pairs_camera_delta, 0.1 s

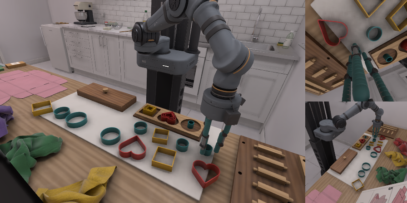R 186 151 554, -3 86 50, -94 -20 28, 42. Camera 437, 4 -86 -50

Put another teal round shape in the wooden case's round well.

position x=+0 y=+1 z=+0 rotation rx=+0.0 ry=-0.2 rz=+0.4
